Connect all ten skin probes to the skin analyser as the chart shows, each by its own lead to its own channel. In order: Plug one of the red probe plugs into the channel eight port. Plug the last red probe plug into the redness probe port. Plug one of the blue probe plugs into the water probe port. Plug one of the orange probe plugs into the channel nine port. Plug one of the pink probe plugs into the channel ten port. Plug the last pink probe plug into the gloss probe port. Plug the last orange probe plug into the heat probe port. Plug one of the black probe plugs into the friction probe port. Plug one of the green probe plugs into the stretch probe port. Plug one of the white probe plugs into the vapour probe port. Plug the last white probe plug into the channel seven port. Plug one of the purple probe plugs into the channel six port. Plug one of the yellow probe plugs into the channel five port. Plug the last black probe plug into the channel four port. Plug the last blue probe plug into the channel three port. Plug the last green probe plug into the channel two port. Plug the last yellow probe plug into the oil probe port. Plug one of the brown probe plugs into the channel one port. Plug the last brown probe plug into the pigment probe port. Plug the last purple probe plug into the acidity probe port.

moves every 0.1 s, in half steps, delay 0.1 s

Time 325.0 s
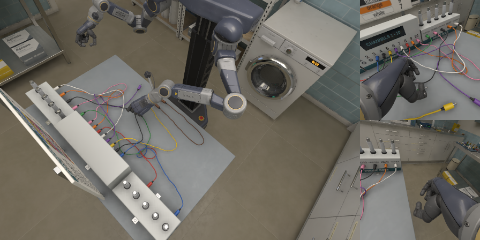C561 R400714471509591459402500479010t517529607i517565608m507544574r490541566l479539560e464722536 L472730388474591533579500562014t517474606i517433608m506457574r490460566l478461560e579673360

B501527499
B500515499
hold
hold
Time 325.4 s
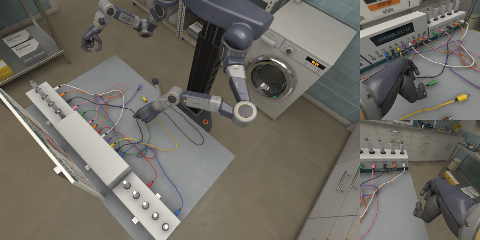C561 R405715466509591459402500479010t517529607i517565608m507544574r490541566l479539560e469722531 L477730383474591534579500562014t517474606i517433608m506457574r490460566l478461560e584673355

hold
hold
hold
L502508504t500498500i500502500
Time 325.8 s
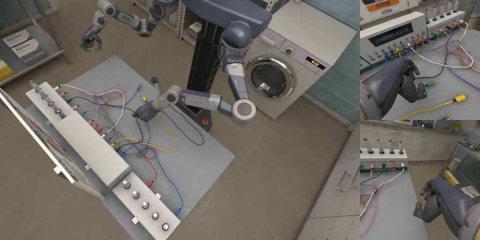C561 R404715467509591459402500479010t517529607i517565608m507544574r490541566l479539560e469722531 L476730384474591533579500562014t517474606i517433608m506457574r490460566l478461560e584673355

L496518511i500502499l501500499
L490536521t501494499i501506498m500500497r500500498l501500498
L485550528t500499500i500502500m500500499r499500500l501500500
L487554527t501495498i501505498m500500498r500500498l500500499
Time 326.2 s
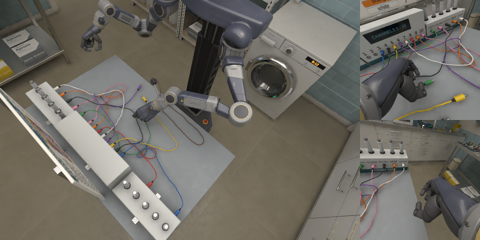C561 R404715466509591459402500479010t517529607i517565608m507544574r490541566l479539560e469722531 L474738387474591533579500562008t517470606i518437607m506457572r490460565l479461559e581681357

L492548520t500502501i500498501m500500502r500500501l500500501e486540512
L497538513r500500501e491528509
L501532506e499522507
L501520502e498514505
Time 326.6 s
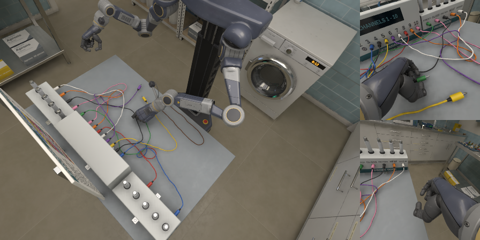C561 R404715466509591459402500479010t517529607i517565608m507544574r490541566l479539560e469722531 L473746390474591533579500562009t517471606i518435607m506457574r490460566l479461559e579687358

L500510500e499506503
L501504502e498502501
L503502501
Li499500500
hold
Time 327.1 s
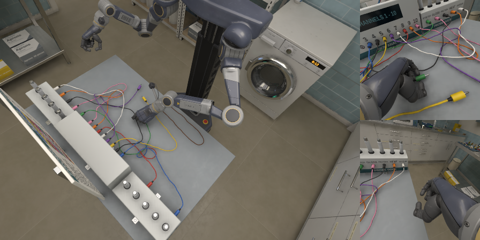C561 R405715466509591459402500479010t517529607i517565608m507544574r490541566l479539560e469722531 L472748390474591533579500562010t517471606i518435607m506457574r490460566l479461560e579689359

Lt500496500i500504500
Lt500495500
Li501505500
Li501505500
Li501505500
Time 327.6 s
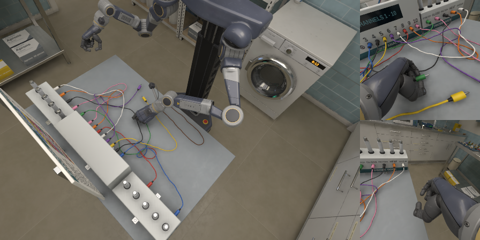C561 R404715466509591459402500479010t517529607i517565608m507544574r490541566l479539560e469722531 L472748390474591533579500562004t518467606i518438608m506457574r490460566l479461560e579688359

Lt500499500i500505500
Lt500500499i500503498
Lt500494497i501508496m500500497r500500498l500500498
Lt501489494i502512493r500500497
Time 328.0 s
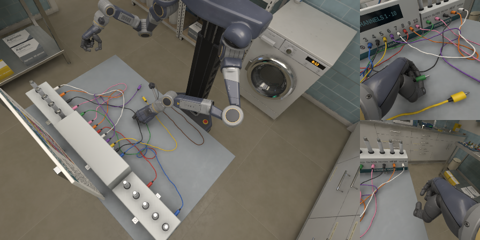C561 R404715466509591459402500479010t517529607i517565608m507544574r490541566l479539560e469721531 L472748390474591533579500562003t518467606i518441608m506457574r490460566l479461560e579689359

Lt501488494i502512494m500500497l501500497
L504500503m500500497r500500497
L504494503m500500497r500500497l501499498
L503486501500498500500m500500497l500500498
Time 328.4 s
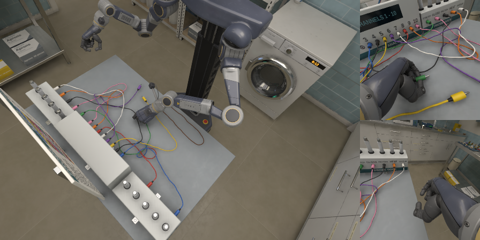C561 R404715466509591459402500479010t517529607i517565608m507544574r490541566l479539560e469722531 L472748390474591533579500562001t517465605i518442607m506457570r490460562l479461556e579689359

L506476495500494500500t501490495i502510495m500500497r500500497l500500498
L512468487502488499500t501494497i501507497m500500497l500500498
L516466478504478498500t501496498i501506498m500500497r500499497l500499498e512490496
L522466469504470498500m500500497l500499498e513496500
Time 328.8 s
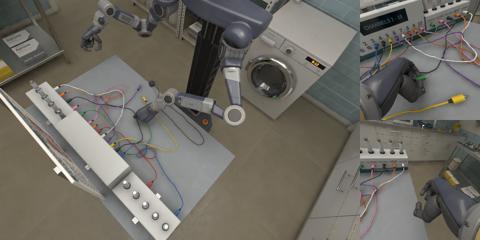C561 R404715466509591459402500479010t517529607i517565608m507544574r490541566l479539560e469722531 L474742387472591532572499569001t518466606i518442608m506457566r490460559l479460553e581687359

L525466465503464496500m500499498l500499498e513500500
L525468465504464496500t500494498i501507497m500499498r500499499e509500500
L522470464505464497500t500493497i501508496m500499499l500499499e506496499
L523472466505466497500t500494497i501506496m500499499r500499499l500499499
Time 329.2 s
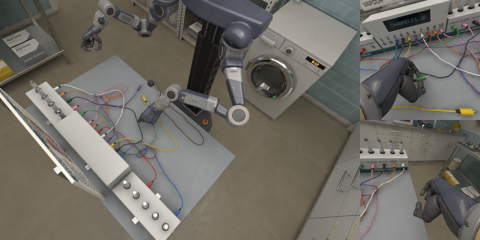C561 R405715466509591459402500479010t517529607i517565608m507544574r490541566l479539560e469722531 L479735379466590526551494586002t517466606i518443608m506456563r490459557l478459552e584687359

L521474462504466498500t501494497r499499499
L519478459504464498500i501506497r499499499
L515482454505464497500r499499499
L513486451505464497500e492496497
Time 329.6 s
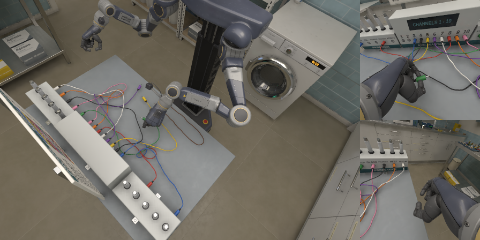C561 R405715466509591459402500479010t517529607i517565608m507544574r490541566l479539560e469722531 L482731371461590520529491595002t518466606i518442608m506455563r490458556l478458551e584687359

L513488451505462497500i501506497e487494497
L511488452506462499500r500499500e487496497
L510490454504464500500
L510490454504466500500
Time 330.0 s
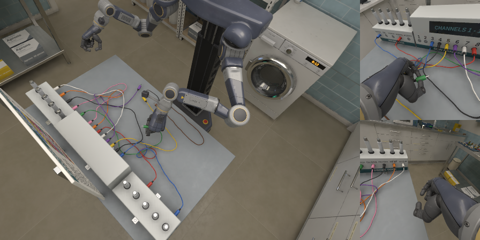C561 R404715466509591459402500479010t517529607i517565608m507544574r490541566l479539560e469722531 L485728358457590512498486599002t518466606i518442608m506455563r490457556l478458551e582686359

L508490453504466500500
L502494452504464500500
L493500454504464500500e465496498
L483506457505464502500e455496500
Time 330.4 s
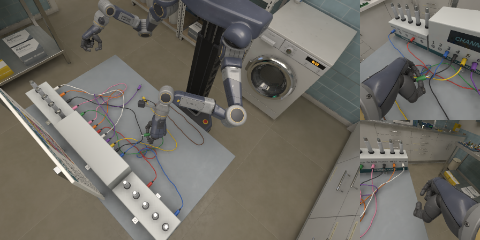C561 R405715466509591459402500479010t517529607i517565608m507544574r490541566l479539560e469722531 L485727347455589504472482594002t518466606i518442608m506455563r490457556l478458551e577686358

L476506461504464503500e450500503
L475508463504466503500e449502506
L474510462504466503500e447498507
L473510460504464503500
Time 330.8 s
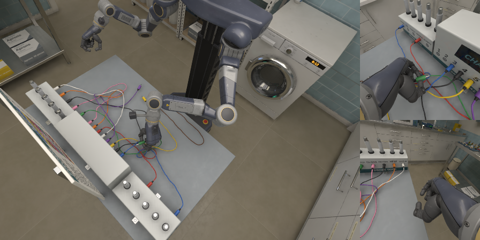C561 R404715466509591459402500479010t517529607i517565608m507544574r490541566l479539560e469722531 L479729338454588495449478583002t518466606i518442608m506455563r490457556l478458551e566686359

L473510460504464503500
L472514463502466504500
L477520472502476504500t501493497i502508496
L482522482501486502500t501491496i502509495
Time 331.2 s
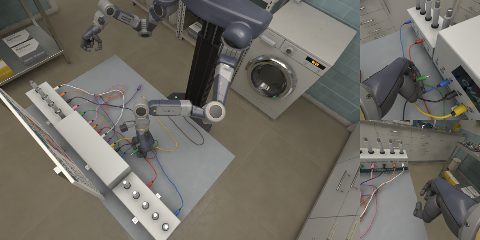C561 R404715466509591459402500479010t517529607i517565608m507544574r490541566l479539560e469722531 L473732330454588487432475569002t518466606i518442608m506455563r490457556l478458551e556686362

L488520490t501493497i502508496
L494514496498498501500t500495498i500505497
L499508498
hold
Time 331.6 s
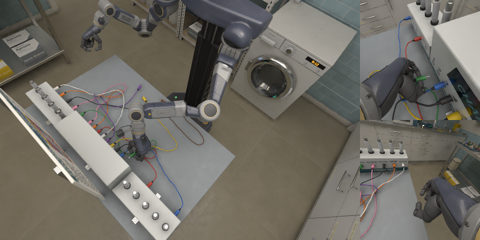C561 R404715466509591459402500479010t517529607i517565608m507544574r490541566l479539560e469722531 L470736328454588485429475566002t517466606i519442608m506455563r490457556l478458551e551687364

hold
hold
L492498493504490498500
L483498484507484496500
L480498483505488497500
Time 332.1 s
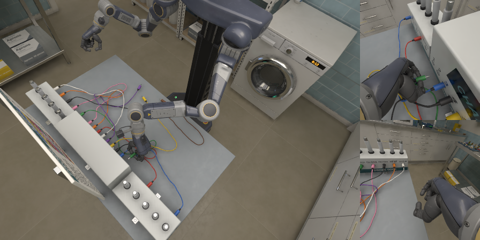C561 R405715466509591459402500479010t517529607i517565608m507544574r490541566l479539560e469722531 L469736327456588484426474562002t517466606i518442608m506455563r490457556l478458551e546685365

L486498485t501493497i501507496
L492498488t501495497i501506497
L495498489
L494498492498498501500
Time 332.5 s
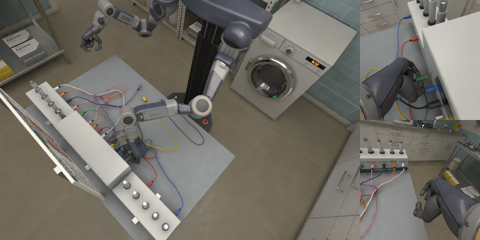C561 R404715466509591459402500479010t517529607i517565608m507544574r490541566l479539560e469722531 L465736324458589484423474559002t517466606i518442608m506455563r490457556l478458551e541684367

L496498493498496501500t501495498
L497498495t501494498
Lt502493497i502508496
Lt502492496i502509495
